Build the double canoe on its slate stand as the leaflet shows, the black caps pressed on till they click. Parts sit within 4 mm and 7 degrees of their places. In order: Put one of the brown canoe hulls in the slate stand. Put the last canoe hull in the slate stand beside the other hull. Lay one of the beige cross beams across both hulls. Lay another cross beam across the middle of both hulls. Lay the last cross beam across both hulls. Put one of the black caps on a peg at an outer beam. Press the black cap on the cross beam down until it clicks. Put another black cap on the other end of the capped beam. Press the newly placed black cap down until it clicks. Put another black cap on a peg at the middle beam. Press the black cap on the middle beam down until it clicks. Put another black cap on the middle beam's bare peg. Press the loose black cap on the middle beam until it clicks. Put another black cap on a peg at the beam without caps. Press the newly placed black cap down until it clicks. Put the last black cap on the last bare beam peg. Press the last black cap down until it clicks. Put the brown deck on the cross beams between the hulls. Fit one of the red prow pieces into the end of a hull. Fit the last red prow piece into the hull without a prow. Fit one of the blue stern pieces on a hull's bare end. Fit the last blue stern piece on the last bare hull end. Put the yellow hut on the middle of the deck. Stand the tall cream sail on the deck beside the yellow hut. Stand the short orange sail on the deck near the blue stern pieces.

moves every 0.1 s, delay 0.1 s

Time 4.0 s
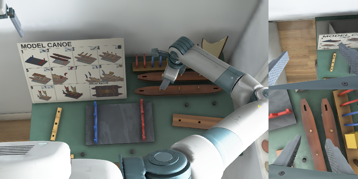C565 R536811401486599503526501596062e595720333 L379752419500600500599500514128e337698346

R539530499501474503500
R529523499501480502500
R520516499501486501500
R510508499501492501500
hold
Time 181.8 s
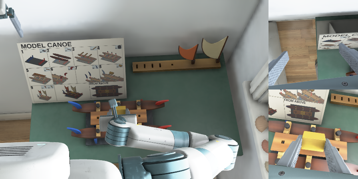C565 R483805365498582557600500504053e568762313 L379752419500600500599500514128e337698346

R499499498500500501500
hold
hold
hold
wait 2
R501500500
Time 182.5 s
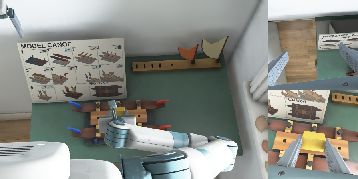C565 R483805364497582557600501504053e568762312 L379752419500600500599500514128e337698346

hold
hold
hold
R500503499
R500508499
R500511499
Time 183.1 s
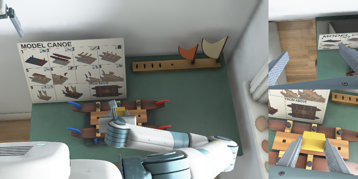C565 R483806365497582557600501504053e568762312 L379752419500600500599500514128e337698346

R501511499
R501511499
R500510499e499500501
R500510499e499500501
R500509499e499500501
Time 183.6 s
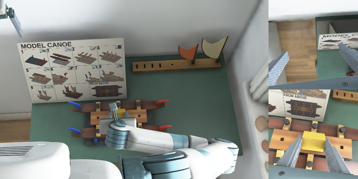C565 R483811365497582557600501504053e568762311 L379752419500600500599500514128e337698346

R500506499e499500500
Re499500501
hold
R501500499
hold
R501500499500500500512
hold
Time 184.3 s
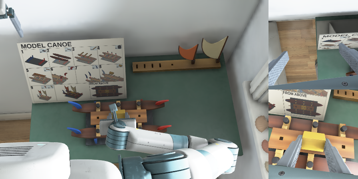C565 R483813365497582557600501504053e569762310 L379752419500600500599500514128e337698346

hold
hold
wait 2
R500498499
R500494499
R500488499
